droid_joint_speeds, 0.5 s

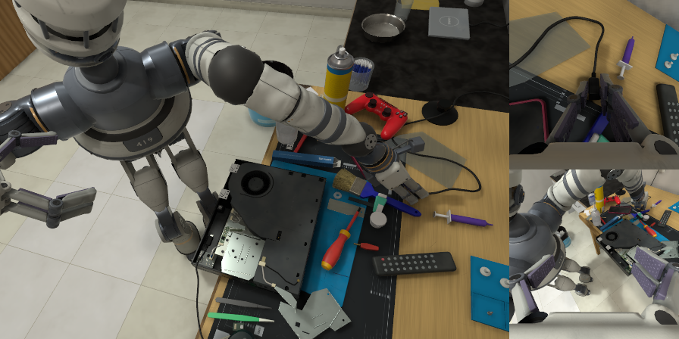R joints 126 50 120 102 146 84 -25, 313 -79 1086, -25 77 -58, 97 19 -17, 120. L joints 144 -7 -43 99 105 -11 144, 501 513 786, 38 54 -75, 91 -34 22, 20. Torso joints 371. Camera 687 77 1440, -54 18 -82, 45 89 -10

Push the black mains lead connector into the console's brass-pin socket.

[-0.02, -0.13, -0.09, -0.11, -0.02, -0.06, 0.09, 0.00, 0.30, 0.18, -0.16, 0.15, 0.19, -0.69, -0.61, 1.00, 0.000]
